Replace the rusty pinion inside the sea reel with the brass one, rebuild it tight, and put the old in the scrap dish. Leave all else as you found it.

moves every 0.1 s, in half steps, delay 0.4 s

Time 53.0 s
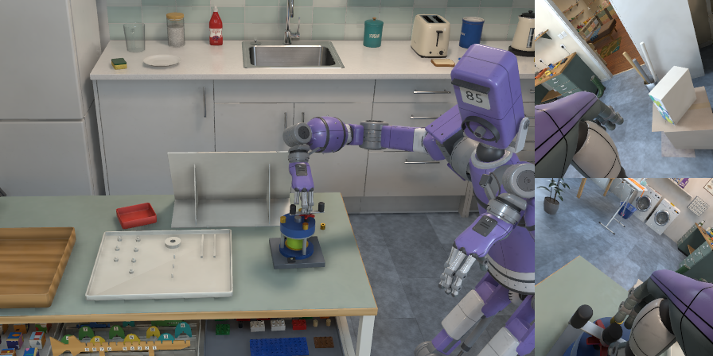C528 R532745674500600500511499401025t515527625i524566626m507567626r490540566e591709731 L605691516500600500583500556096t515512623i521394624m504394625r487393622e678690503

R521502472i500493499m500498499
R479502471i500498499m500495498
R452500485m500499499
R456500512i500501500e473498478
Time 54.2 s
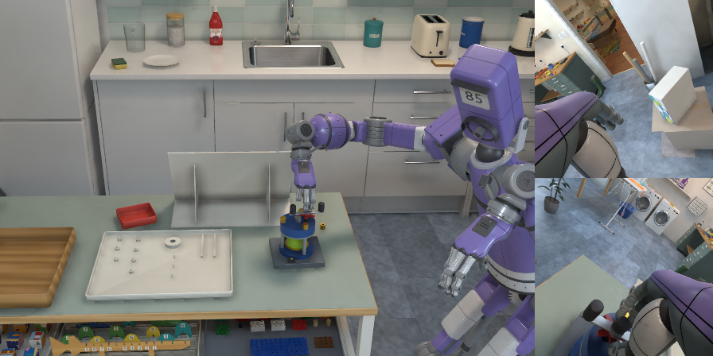C528 R537745678499600499511500401029t515527625i524569626m506572626r490540566e594707734 L605691516500600500583500556096t515512623i521394624m504394625r487393622e678690503

R481500533m500501500
R526498533m500501500
R557500515
R550502489
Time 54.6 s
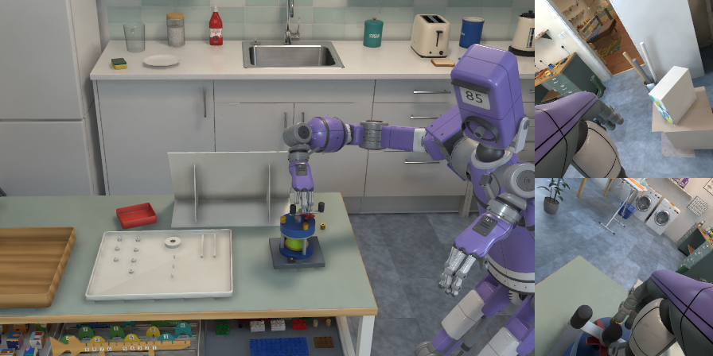C528 R532745674500600500511500401025t515526625i524566626m506566625r490540566e591709731 L605691516500600500583500556096t515512623i521394624m504394625r487393622e678690503

R517500471i500494499
R477502470i500498500m500495499
R451500487i500499500
R456500512i500501500m500499500
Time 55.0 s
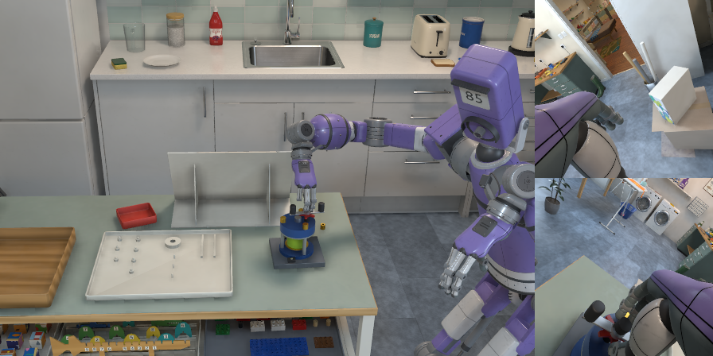C528 R536745679499600499511499401029t515527625i524571626m506570626r490540566e595708734 L605691516500600500583500556096t515512623i521394624m504394625r487393622e678690503

R479500532e496490500
R524500532
R556498517
R552502490i500493499
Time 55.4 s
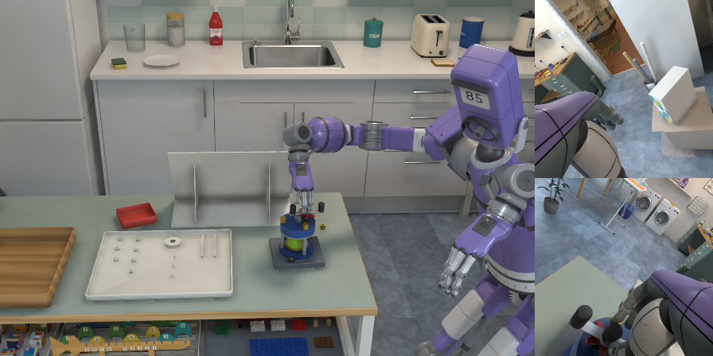C528 R532745674500600500511500401025t515527625i524566625m506566625r490540566e591710731 L605691516500600500583500556096t515512623i521394624m504394625r487393622e678690503

R519500471i499493499
R477502470i500498500m500495499
R452500485
R456500512i500501500
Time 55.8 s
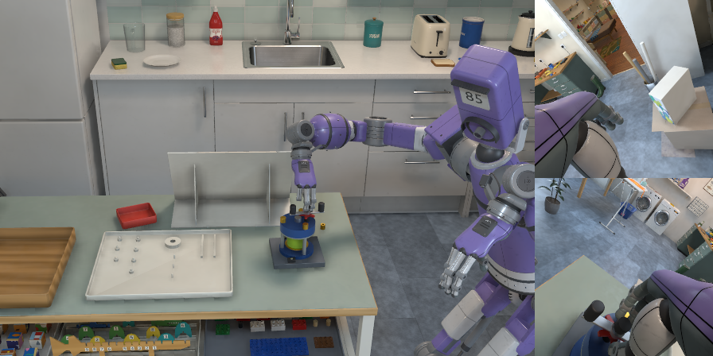C528 R535745679499600499511499401029t515527625i524572626m506569626r490540566e594707734 L605691516500600500583500556096t515512623i521394624m504394625r487393622e678690503

R481500533
R524500532m500501500
R557500515
R550502489
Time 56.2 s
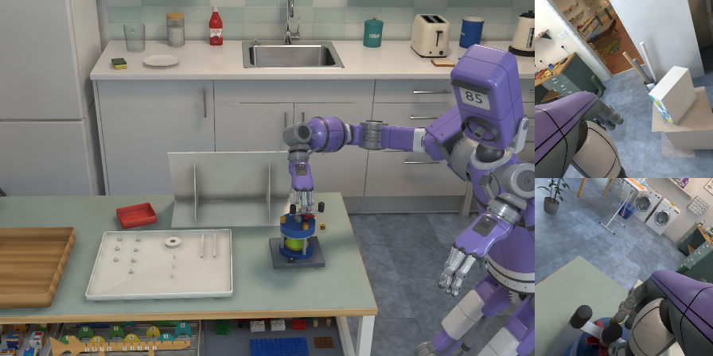C528 R532745674500600500511500401024t515527625i524566625m506566625r490540566e591709731 L605691516500600500583500556096t515512623i521394624m504394625r487393622e678690503

R521502472i499494499
R491502478i500499500m500495499
R479500494m500498500
R484500501m500499500
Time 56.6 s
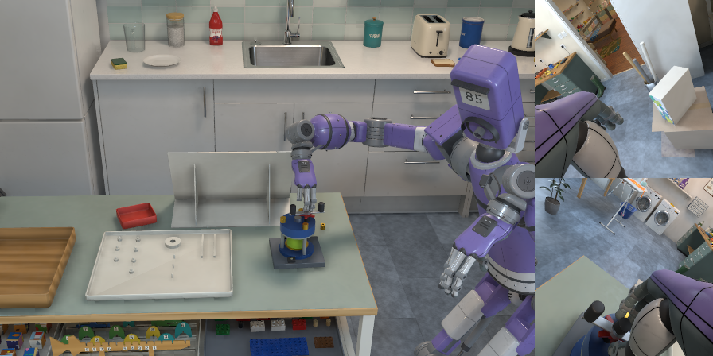C528 R537745678499600500511500401029t515527625i524569626m506572626r490540566e594708734 L605691516500600500583500556096t515512623i521394624m504394625r487393622e678690503

hold
hold
hold
R500500500
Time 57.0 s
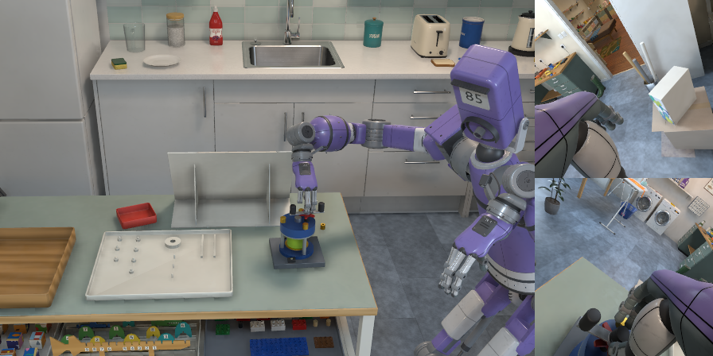C528 R536745675500600500511500401025t515527625i524566625m506566625r490540566e593709733 L605691516500600500583500556096t515512623i521394624m504394625r487393622e678690503

hold
Rt500505500i500495500m500495500
hold
Rt500505500i500495500m500495500
Rt500501500i500499500m500499500
Rt500505498i500498499m500498499r500500499
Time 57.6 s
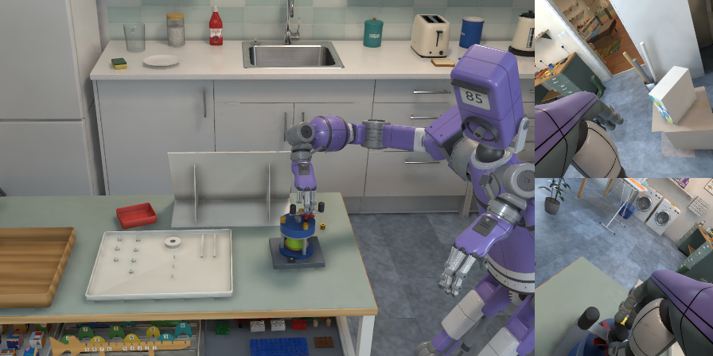C528 R535745675500600500511500401025t515527625i524566625m506566625r490540566e593709732 L605691516500600500583500556096t515512623i521394624m504394625r487393622e678690503

Rt500509497i499497499m500497498r500500497
hold
Ri499496499m500497499r500500497
Rr500500497
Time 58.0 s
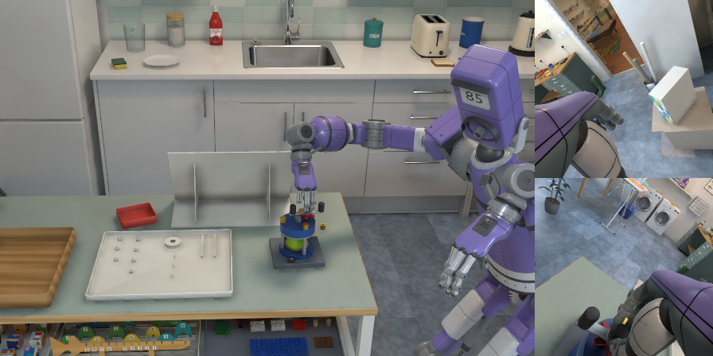C528 R536745675500600500511500401016t515530625i524562625m506561625r490540566e593709732 L605691516500600500583500556096t515512623i521394624m504394625r487393622e678690503

hold
Rt501508498r500500497
Rr500500497
hold
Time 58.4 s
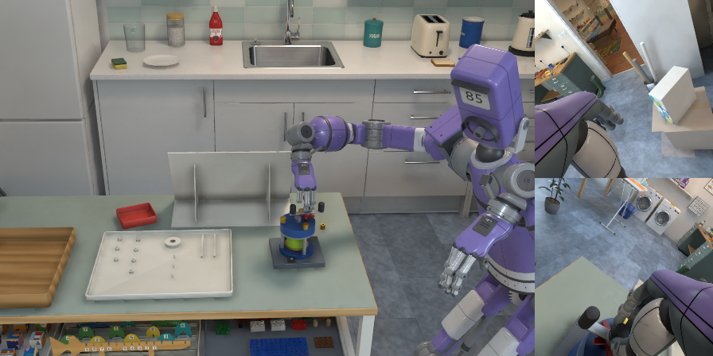C528 R535745676500600500511500401013t515532624i523561625m506560624r490540563e593709733 L605691516500600500583500556096t515512623i521394624m504394625r487393622e678690503

R500498500t501509498i500496499r500501497
R500496500
Ri499495499m500497499
R500496500t501510498r500501499
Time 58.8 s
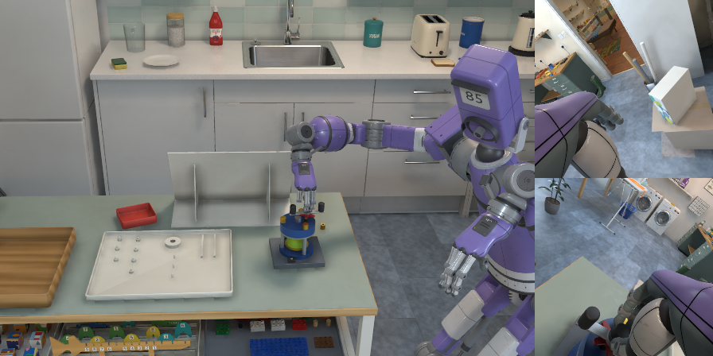C528 R535745675500600500511500401013t515532624i523561625m506559624r490540560e593709733 L605691516500600500583500556096t515512623i521394624m504394625r487393622e678690503

Rt501510497
Rt501510497i499494498m500496499r500502499
Rt501510497i499493498
Rm500495498
